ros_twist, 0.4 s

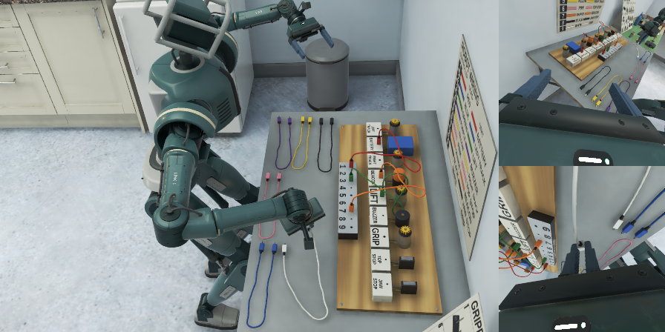R 381 -350 108, 7 45 -89, -86 -42 -28, 12. L 391 377 225, 53 -76 -39, -82 -57 1, 110. Base. Camera 474 -1379 1293, -16 72 -67, 99 12 -11

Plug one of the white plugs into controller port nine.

right_twist: {linear: {x: 0.102, y: 0.041, z: 0.085}, angular: {x: -0.66, y: -0.65, z: 0.65}}
right_gripper: {position: 0.000}
left_twist: {linear: {x: 0.000, y: 0.000, z: 0.000}, angular: {x: 0.00, y: 0.00, z: 0.00}}
left_gripper: {position: 0.110}
cmd_vel: {linear: {x: 0.000, y: 0.000}, angular: {z: 0.000}}
